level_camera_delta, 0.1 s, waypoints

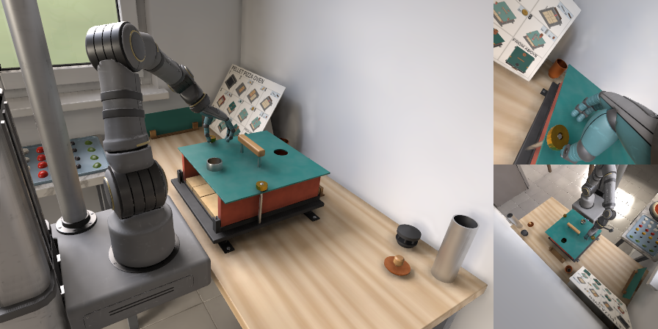R -75 435 968, 0 100 0, 99 0 17, 45, tips 5 11 104, 18 68 106, 3 69 106. Base. Camera 601, 2 48 88, 100 -4 0

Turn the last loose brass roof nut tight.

R498500517502500499506t509495501i500500500m500500500 B500499500
